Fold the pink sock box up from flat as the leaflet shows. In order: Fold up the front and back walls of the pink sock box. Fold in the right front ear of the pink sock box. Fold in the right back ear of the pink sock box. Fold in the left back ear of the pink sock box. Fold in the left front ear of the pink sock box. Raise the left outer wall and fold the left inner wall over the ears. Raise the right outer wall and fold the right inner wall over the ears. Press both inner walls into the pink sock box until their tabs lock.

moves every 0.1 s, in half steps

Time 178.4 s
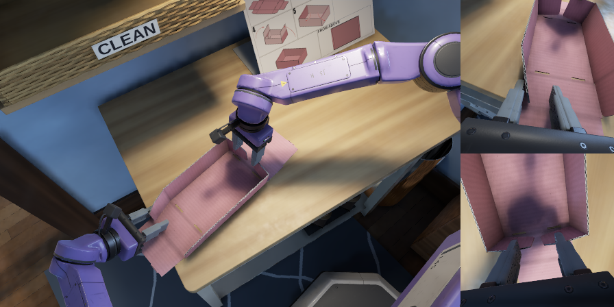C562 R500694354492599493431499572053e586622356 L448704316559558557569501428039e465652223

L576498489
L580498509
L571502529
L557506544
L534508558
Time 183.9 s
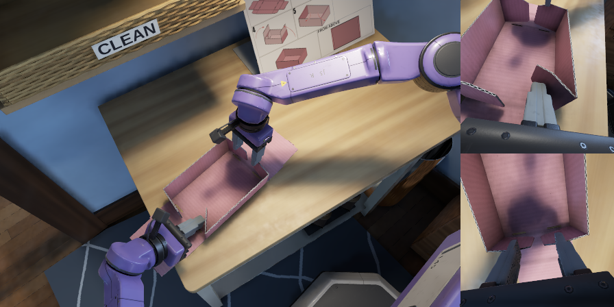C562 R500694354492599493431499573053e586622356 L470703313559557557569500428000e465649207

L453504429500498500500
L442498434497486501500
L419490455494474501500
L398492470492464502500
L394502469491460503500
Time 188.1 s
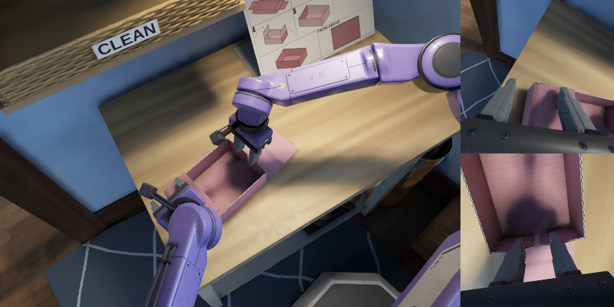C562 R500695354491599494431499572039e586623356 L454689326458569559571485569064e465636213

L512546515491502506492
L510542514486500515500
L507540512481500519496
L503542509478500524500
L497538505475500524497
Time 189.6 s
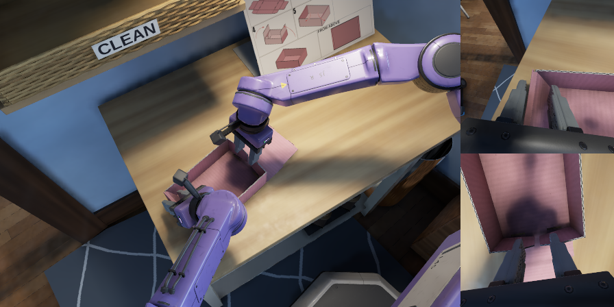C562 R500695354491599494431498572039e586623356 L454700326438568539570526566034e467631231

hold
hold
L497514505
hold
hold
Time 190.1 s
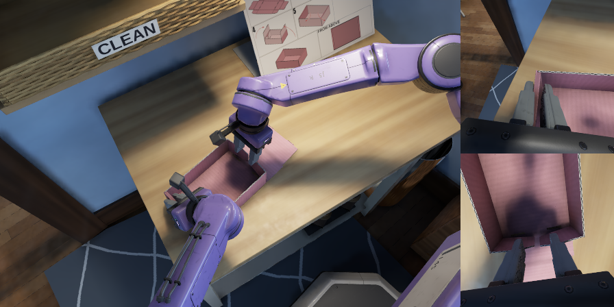C562 R500695354491599494431498572039e585623356 L454700325440568542572523566015e467632228

hold
hold
R498508499497512508500 L497514505504494493506
R496488500496524517500 L498518506514492483500
R498474499495534526500 L500522504522492474500
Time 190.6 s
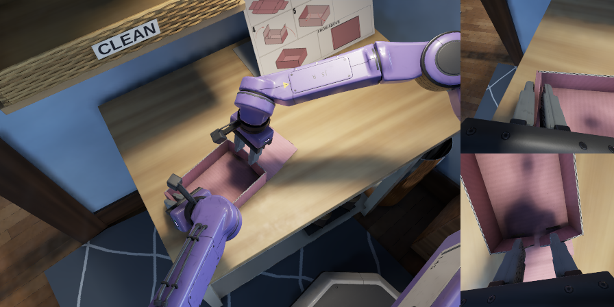C562 R500695354487599494435496576040e588622357 L454700326443569544572517567014e466633226

R506466499494536527493 L500526504525496473500
R517470496496538528500 L499528502521498478500
R527484491496536528493 L497532501513500484500
R535500489497536527500 L499534502506500490500
R543508489495536526494 L499536502
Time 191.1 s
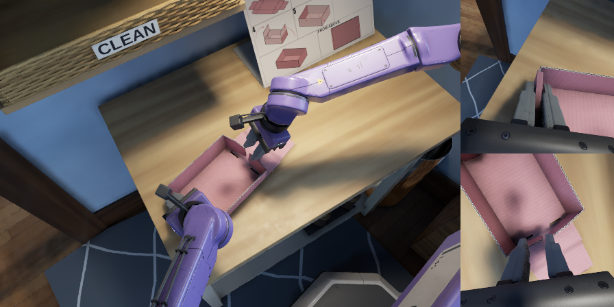C562 R504689352466594498460487591027e603617363 L454701326451570552572498570013e465637220

R545510489495538526500
R546512487494538527493e575472505 L496530500501502498490
R548512488496538528500e571472501 L496524500499502502500
R549512486496536528495 L496518500496502507500
R549512486495536526500 L496516500492502512500
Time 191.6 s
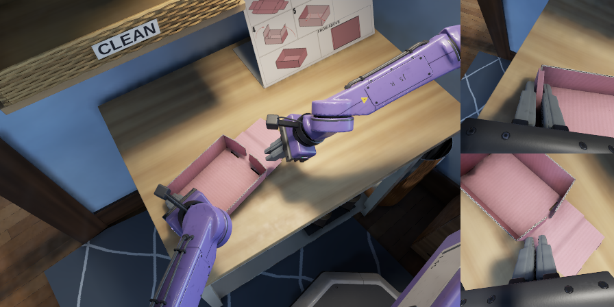C562 R515690350447585508489484598007e618613365 L454701326452572550571498570011e465637221

R549512486495536526493 L496516500490502515500
R545514489495538526500 L494516498492504512500
R540518490496538528500
R531528496496538528500 L494516498503504502500
R520536499496538528500 L492514497510502495500
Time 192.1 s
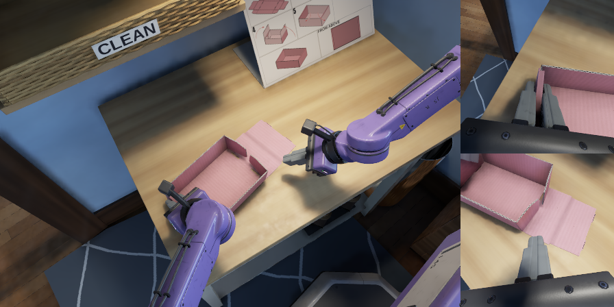C562 R525693347436573522519488597000e627616368 L454701326449572548571504570012e465636223

R508546503497538527500 L490516493516502489500
R498552506497538527500 L488516492520502484500
R495556508499536528500 L488516492521502482500
R495554508497534527500 L488516492520500484500
R494540506499524521500 L491516496514500490500
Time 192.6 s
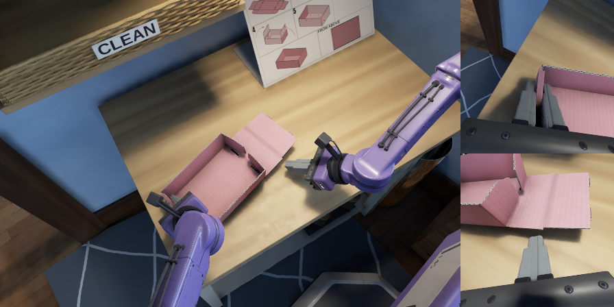C562 R526703349430561538546497589000e621628372 L453701325458571557571486569011e465639215

L492516497
R497510501
hold
hold
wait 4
R497504498
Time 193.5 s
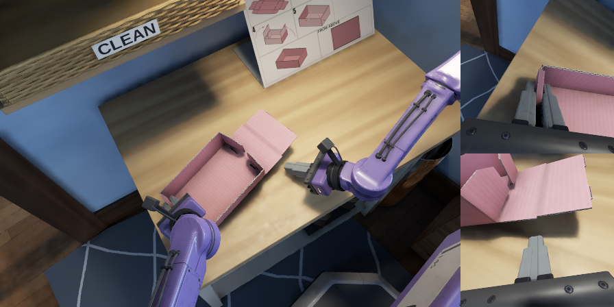C562 R526705349430557542551500586000e618631372 L453701325460570559570483569011e465640213

hold
hold
R497504501
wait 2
R478506524
R460508541498500499500
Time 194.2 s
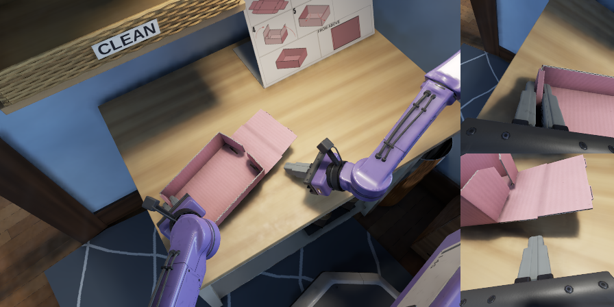C562 R525705349430557542551500586000e618631372 L453701325460570559570483569011e465640213

R459502538498500496500 L497516501493502510500
R473494516495500492500 L498514503486502517500
R480488494492502490500 L501514506482502524500
R476486482491504487500 L501514506481502526500e502488542
R466482478491506485500 L501514506483502522500e502490537
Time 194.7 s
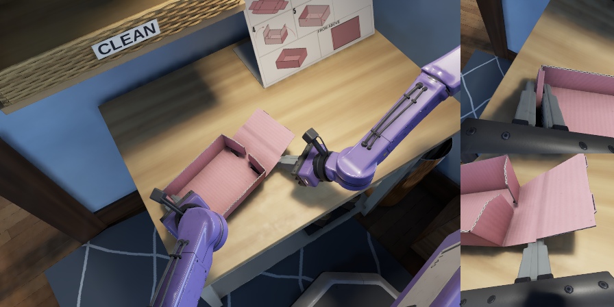C562 R519704353433562541552500585000e615629371 L453701325453572552571496570011e465638219

R461470482493510486512 L500514504485502519500e502490530
R457448501491514487500 Le502490518
R450430525492516490518 L499514502
R442422553494518494500
R432422573497522498512
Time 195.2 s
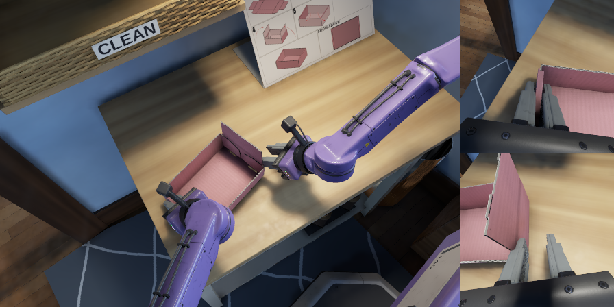C562 R510693354443571543560500580030e608621367 L453701325447572546568504573013e465636223

R418426583496526502500 L505514503497512508493
R409434575493526507513 L511514505496514509492
R421466542490520512500 L509512504498512511492
R442502508489512514505 L502514501499510509492
R462528485489504514500
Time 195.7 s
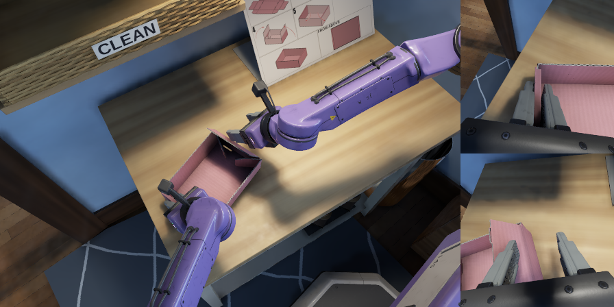C562 R495682366448571547571506570058e600620364 L453701326448572545570506571015e465636224

R471540479489500514506
R474548481491500511500
R479550484
R481550485499500502500
R483546486505500496492
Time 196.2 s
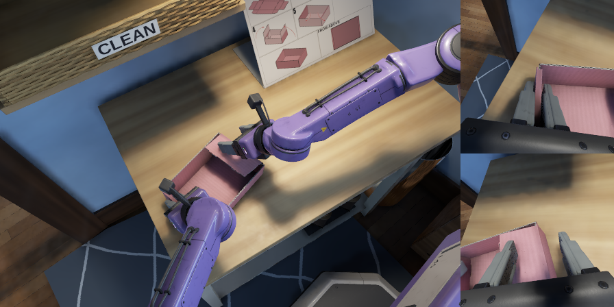C562 R491690362443570543571515569064e596627364 L454701326448572546571507570013e465636224

R484544487512500489500
R488540490516500482496
R490538493521500478500
R495538497522500476497
R499530502523500475500
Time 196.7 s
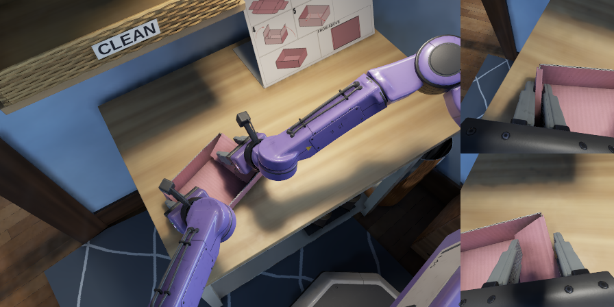C562 R488698360451570552572498570050e587627359 L454701326448572546571506570013e465636224

R504524505523500475494
R505518508523500475500 L496514500
R506516509520500477490
R510512511513502484500
R508512510505502492490
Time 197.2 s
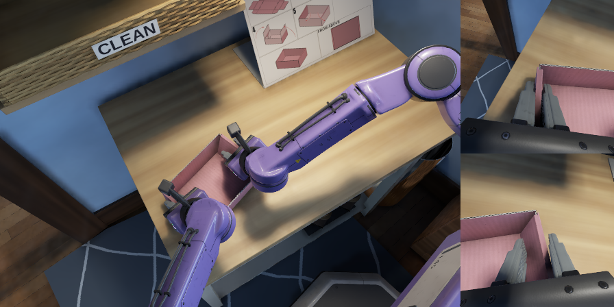C562 R490700362463568563569475568035e580625352 L453701326448572546571507571013e465636224

R506510509502502497490
R504512505501500498490 L501514503502504504500
R502512504501500498490
R497514501500500500490
R496514500498502499490
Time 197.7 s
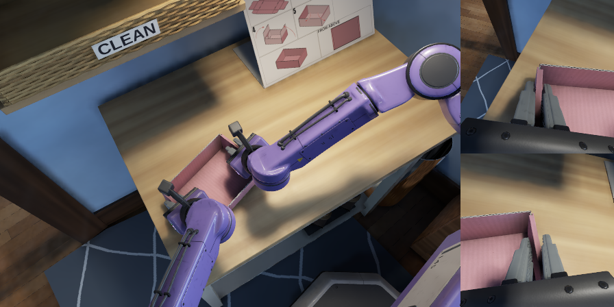C562 R491699363462568563569475568018e581624353 L453701326448572546571506571013e465636223

R496514500501504498491
R497514501502504497491
R497514501503504495491
hold
hold
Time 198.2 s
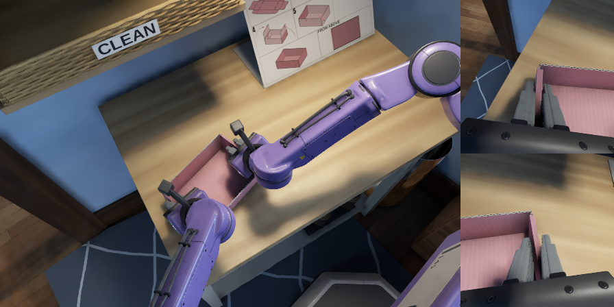C562 R491699363461568561568477570017e582624354 L453701326448572546570506571013e465636223

R497514501
L501514503
R497514501501504498504 L499514502502502504500
R496516500496500502500 L499514502502498504500
R494518498490496508500 L496514502502494504500
R492518497486492510500 L496514502501490506500
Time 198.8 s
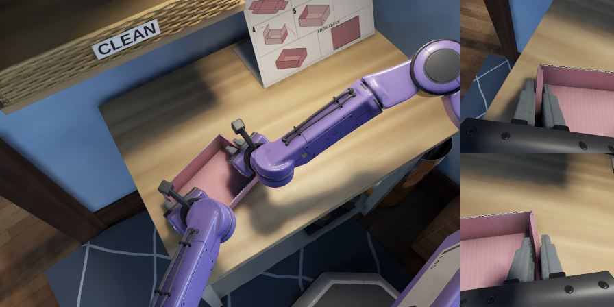C562 R491699363458569559567481571016e584625356 L453701326447572545569506572012e465636224

R490522501483492515500 L496514502501490506500
R486526503478496519500
R484530506477500521500 L495514504
R482530510482500517500
R482530510489500510500
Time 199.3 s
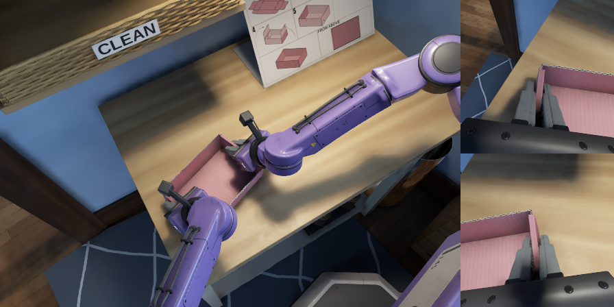C562 R490701362447571547566500575013e591630362 L453701325446572543566505575012e465636225

R482528512
R485528512
R485526512498502503500
R487522513504502500490
R489516514510502495500
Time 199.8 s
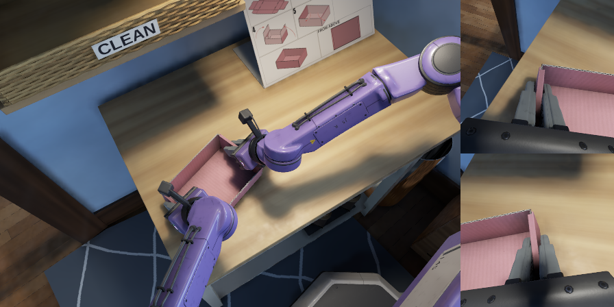C562 R489702363446572544565502576012e591631363 L453701325445572543565505575012e465636225

R490514515520502487500 L497514505496502509500
R491512513526502481500 L495512504486502517500
R494510513532504476500 L496512502478504524500
R495508511536504473500 L496510502473504528500
R495508511535506475500 L496510502475502527500
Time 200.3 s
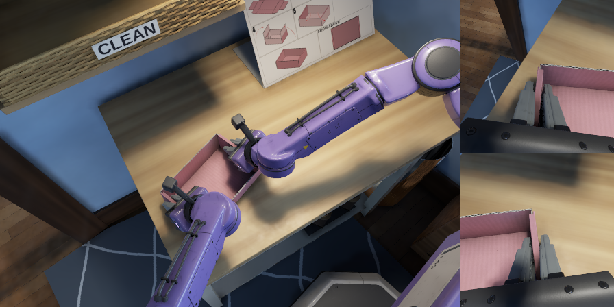C562 R489702364453571552563486576014e586628359 L452701325440571538565516574014e466634229

R496508509529506478493 L499510502478502524500
R497508508519508489524 L501508503485500516525
R496506507509506497500 L501506506493498510500
R496504502496506507500 L501504506506498499508
R494498501485504516500 L501500506518498490500
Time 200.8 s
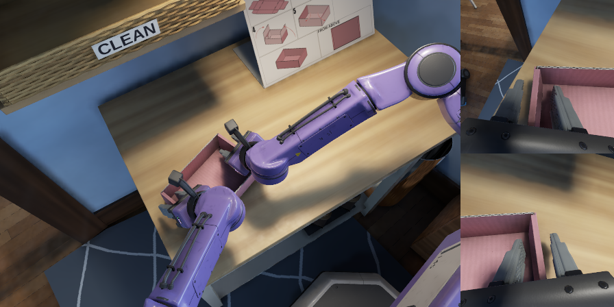C562 R489702364458570558563476574040e582627355 L453701325437570534565523572042e467632232

R496496500483502520500 L500498504520498487500
L501498503515500491500
R499500502495500508503 L501500503
hold
hold
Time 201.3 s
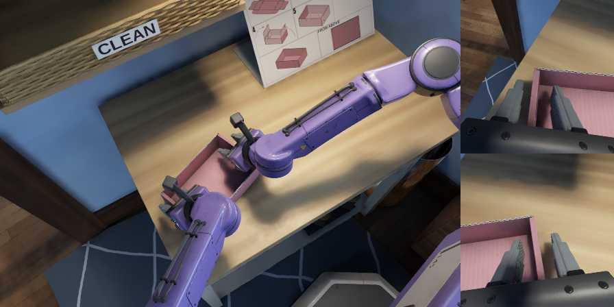C562 R488701365452570553565488575043e586628359 L453701326441570540566512574042e466634228

hold
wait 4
R501502498 L501502498
R504502498 L504502498
hold
hold
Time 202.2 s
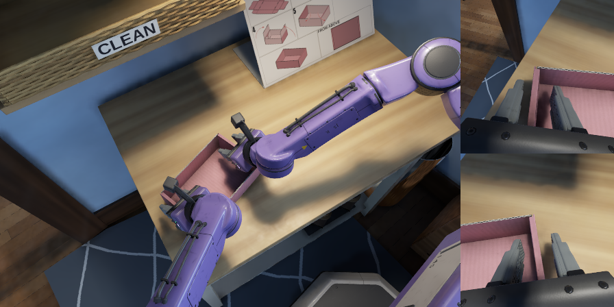C562 R488701364452570553565488575043e587628359 L453701325441570541566512574042e466634227

hold
R493462503494498506500e519472503 L498462499506496494500
R491422506488496511512 L496420495513494487513
R502392516484496514500 L491390480516494486500
R523390524486496510520 L486390462514496490522
R545400536 L476402442509498494500
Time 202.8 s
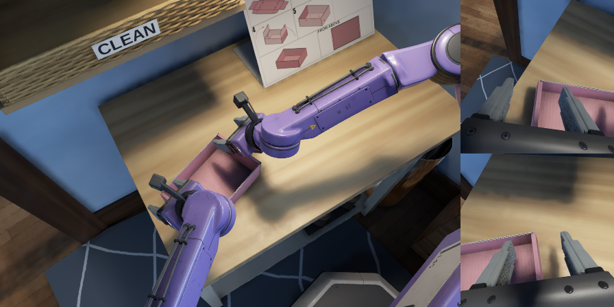C562 R489686366447571547564498577075e595622362 L452685323444570544564502577075e466630218

R557414544 L470418433
R548446533499500502500 L475446446
R527474517
L495494490
hold
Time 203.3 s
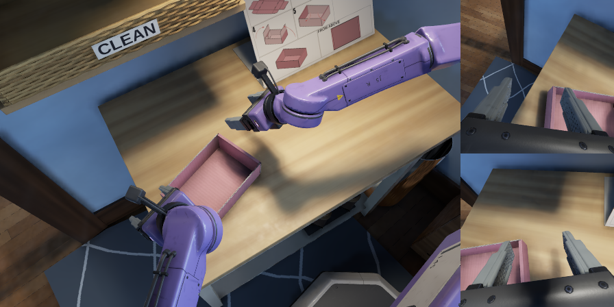C562 R497674372445570545564500577075e607617365 L448674313445570546564500577075e468629205

hold
hold
hold
hold
hold
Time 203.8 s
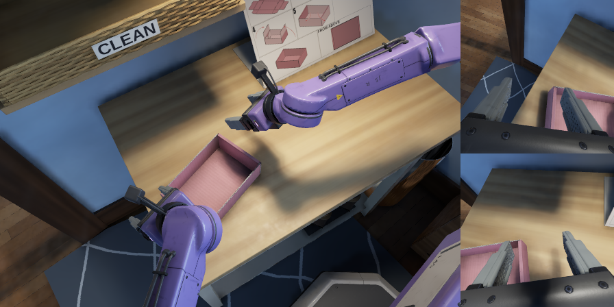C562 R497674372445571545564500577075e606617365 L448674313445570545564500577075e468629205

hold
L500500500
hold
hold
hold
hold
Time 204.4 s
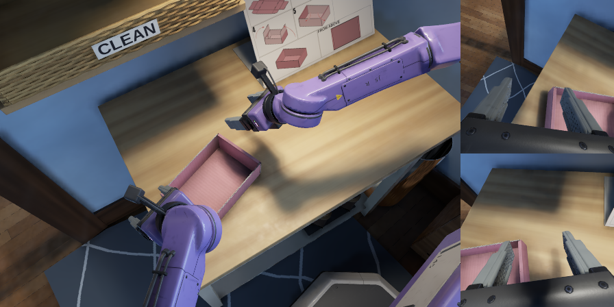C562 R497674372445571545564500577075e606617365 L448673313445571545564500577075e468629205

hold
hold
hold
hold
hold
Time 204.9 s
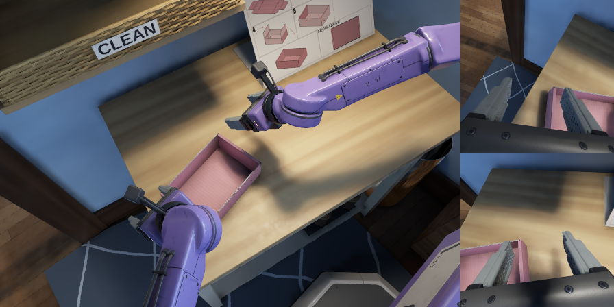C562 R497674372445571545564500577075e606617365 L448673313445570545564500577075e468629205

done
